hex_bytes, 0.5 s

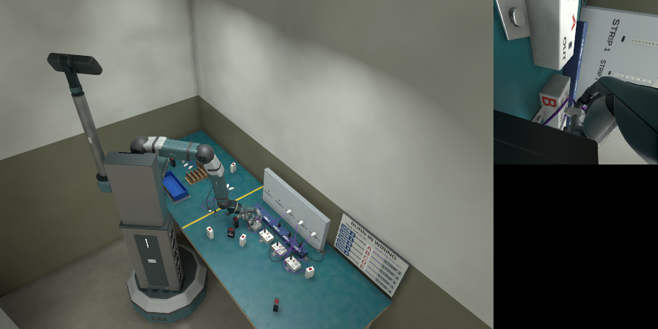R 85 1573 1324, 55 55 -64, 80 -11 59, 3, tips 15 34 106, 18 59 110, 6 45 63. Base. Camera 1617, 1 65 76, 100 -1 0

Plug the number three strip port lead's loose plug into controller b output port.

81F7EE809800800800FFF800800800800800800800800800800800800
